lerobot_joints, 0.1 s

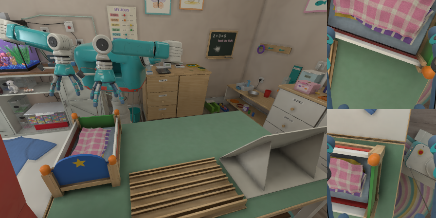R joints 113 40 -84 102 -76 83 103, 428 -69 254, 16 -2 -99, -93 33 -16, 126, tips 0 -73 123, 73 0 123, 0 73 123, -73 0 123. L joints 94 55 -68 99 -85 91 -33, 495 160 260, 16 -2 -99, -14 -99 0, 126, tips 0 73 123, 73 0 123, 0 -73 123, -72 0 123. Torso joints 389. Base. Camera 1035 460 546, -86 -9 -50, -12 99 3
{"right_j1.pos": 112.6, "right_j2.pos": 40.1, "right_j3.pos": -84.3, "right_j4.pos": 102.4, "right_j5.pos": -76.2, "right_j6.pos": 82.8, "right_j7.pos": 103.4, "right_grip.pos": 100, "right_thumb_x.pos": 0.0, "right_thumb_y.pos": -72.8, "right_thumb_z.pos": 123.2, "right_index_x.pos": 73.0, "right_index_y.pos": 0.0, "right_index_z.pos": 122.8, "right_middle_x.pos": 0.0, "right_middle_y.pos": 72.7, "right_middle_z.pos": 122.8, "right_ring_x.pos": -72.7, "right_ring_y.pos": 0.0, "right_ring_z.pos": 123.0, "left_j1.pos": 94.3, "left_j2.pos": 54.5, "left_j3.pos": -68.0, "left_j4.pos": 99.3, "left_j5.pos": -85.1, "left_j6.pos": 91.3, "left_j7.pos": -32.7, "left_grip.pos": 100, "left_thumb_x.pos": 0.0, "left_thumb_y.pos": 73.0, "left_thumb_z.pos": 123.3, "left_index_x.pos": 72.7, "left_index_y.pos": 0.0, "left_index_z.pos": 123.1, "left_middle_x.pos": 0.0, "left_middle_y.pos": -72.6, "left_middle_z.pos": 123.0, "left_ring_x.pos": -72.4, "left_ring_y.pos": 0.0, "left_ring_z.pos": 123.2, "t1.pos": 389.0, "forward.pos": 0.0, "left.pos": 0.0, "turn_left.pos": 0.0}

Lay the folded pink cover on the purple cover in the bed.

{"right_j1.pos": 112.2, "right_j2.pos": 43.2, "right_j3.pos": -83.5, "right_j4.pos": 106.2, "right_j5.pos": -75.1, "right_j6.pos": 82.7, "right_j7.pos": 103.2, "right_grip.pos": 100, "right_thumb_x.pos": 0.0, "right_thumb_y.pos": -72.7, "right_thumb_z.pos": 122.7, "right_index_x.pos": 72.9, "right_index_y.pos": 0.0, "right_index_z.pos": 122.9, "right_middle_x.pos": 0.0, "right_middle_y.pos": 72.5, "right_middle_z.pos": 122.9, "right_ring_x.pos": -72.6, "right_ring_y.pos": 0.0, "right_ring_z.pos": 123.0, "left_j1.pos": 93.9, "left_j2.pos": 57.7, "left_j3.pos": -67.3, "left_j4.pos": 104.7, "left_j5.pos": -83.2, "left_j6.pos": 92.4, "left_j7.pos": -27.3, "left_grip.pos": 100, "left_thumb_x.pos": 0.0, "left_thumb_y.pos": 72.1, "left_thumb_z.pos": 123.5, "left_index_x.pos": 72.6, "left_index_y.pos": 0.0, "left_index_z.pos": 123.0, "left_middle_x.pos": 0.0, "left_middle_y.pos": -72.5, "left_middle_z.pos": 123.1, "left_ring_x.pos": -72.3, "left_ring_y.pos": 0.0, "left_ring_z.pos": 123.3, "t1.pos": 389.0, "forward.pos": 0.0, "left.pos": 0.0, "turn_left.pos": 0.0}
